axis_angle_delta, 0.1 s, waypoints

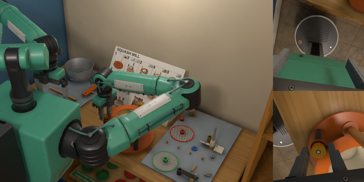R 424 -93 135, 0 0 -100, 97 -25 0, 37. L 225 21 347, 1 0 -100, 0 -100 0, 110. Base. Camera -575 -683 1108, 74 33 -58, 42 -91 3

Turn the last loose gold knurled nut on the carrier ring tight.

right position: 0.0 -0.1 -0.1; rotation: 0.01 0.01 1.00 41.1
left position: 0.0 0.0 0.0; rotation: 0.41 0.91 -0.01 0.5
base: 0.0 0.0 0.0
